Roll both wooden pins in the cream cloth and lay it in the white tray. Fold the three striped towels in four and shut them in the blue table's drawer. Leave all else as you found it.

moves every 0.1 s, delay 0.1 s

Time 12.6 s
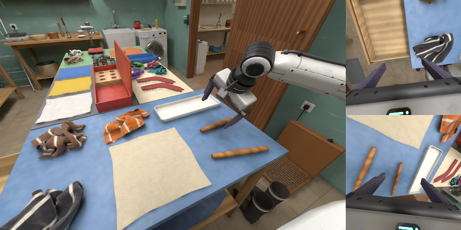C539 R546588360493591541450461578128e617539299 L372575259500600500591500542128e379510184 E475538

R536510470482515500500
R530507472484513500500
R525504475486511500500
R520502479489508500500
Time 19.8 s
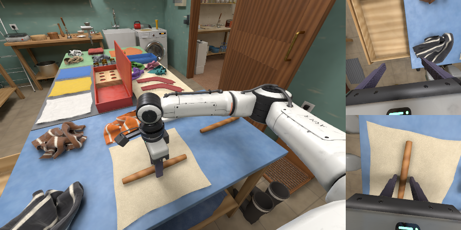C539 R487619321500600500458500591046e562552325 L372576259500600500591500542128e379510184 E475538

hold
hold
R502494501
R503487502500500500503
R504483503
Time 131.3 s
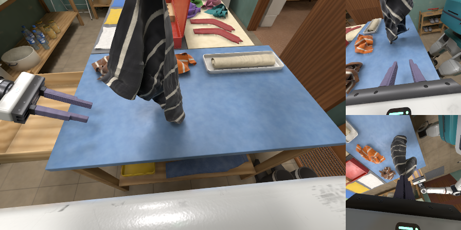C557 R494510321456589511450486415002e576503301 L436593313581558508510500400042e366540235 E495556

hold
hold
hold
hold
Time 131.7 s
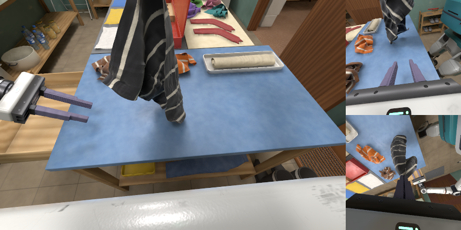C557 R494510321456589511450486415002e576503301 L436593313581558508510500400042e366540235 E495556

hold
hold
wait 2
L504492499500502499505
L507483498500504498508
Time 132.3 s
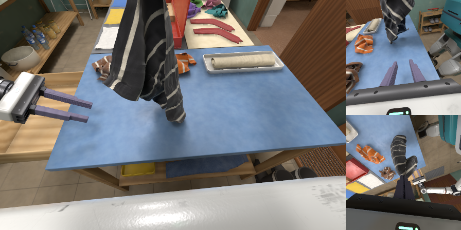C557 R494510321456589511450486415002e576503301 L436593313581558508510500400042e366540235 E495556

L510476498500506497500
L512471498500507496511
L513467498499508496500e503495514
L514464498499508496503e504493517
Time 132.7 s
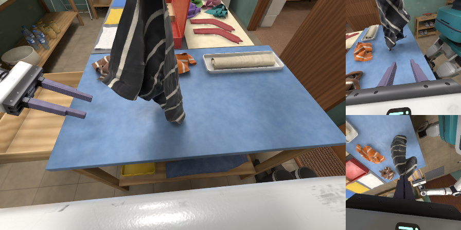C557 R494510321456589511450486415002e576503301 L440583312584554501502500400053e367539238 E495556

L516463497500509495500e504494515
L516463496500509495504
L516464497499509496500
L517466497499508496503
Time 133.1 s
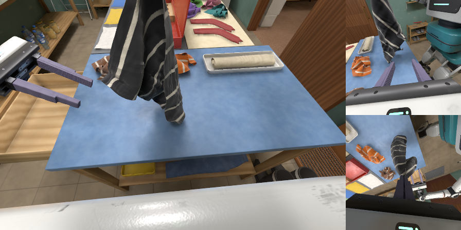C557 R494510321456589511450486415002e576503301 L448564311587548488487500401060e369536248 E495556

L517470497500507496500
L516476497500506496503
L516483497500504497500
L516489498500502499500
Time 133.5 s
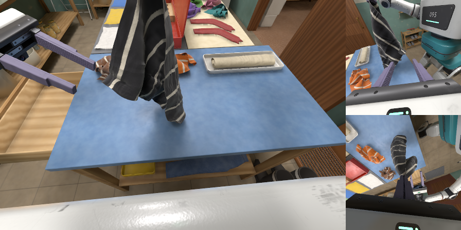C557 R494510321456589511450486415002e576503301 L455552309588543479477500403066e372535254 E495556

L516496497500501499500
L516502497e500498504
L516506496
L517508495
